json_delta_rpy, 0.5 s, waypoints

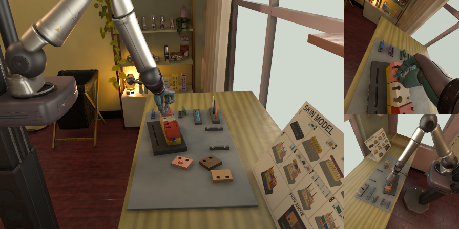R 464 241 120, 5 5 -100, 33 94 6, 4, tips 16 37 124, 24 54 125, 6 58 126, -10 43 56, -22 42 51. Base. Camera 516 -834 615, -1 90 -43, 100 -1 -4

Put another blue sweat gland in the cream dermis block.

{"arm": {"position": {"x": 2.0, "y": 4.0, "z": 14.0}, "grip": 0.27, "thumb": {"thumb_x": -1.1, "thumb_y": -10.7, "thumb_z": 1.0}, "index": {"index_x": 0.4, "index_y": 12.4, "index_z": 0.1}, "middle": {"middle_x": 0.0, "middle_y": 9.6, "middle_z": -0.6}, "ring": {"ring_x": 0.1, "ring_y": -2.0, "ring_z": 7.3}, "little": {"little_x": 1.0, "little_y": -2.3, "little_z": 6.6}}, "base": {"forward": 0.1, "left": 0.2, "turn_left": 0.0}}
